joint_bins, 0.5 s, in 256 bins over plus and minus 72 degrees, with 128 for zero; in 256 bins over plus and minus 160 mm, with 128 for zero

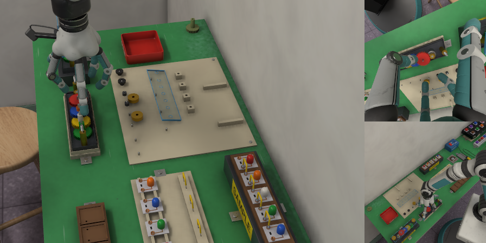R joints -11 14 132 0 34 15, 436 74 101, 0 0 -100, 100 -7 0, 62, tips 0 -39 147, 106 -35 135, 23 32 146, -23 31 146, -108 -35 133. Torso joints 668. Base. Camera 64 -922 904, 41 63 -66, 85 -53 1

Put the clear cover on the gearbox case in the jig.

133 135 116 132 131 48 104 128 128 128 128 128 128 128 128 128 128 128 128 128 128 127 128 128 128 128
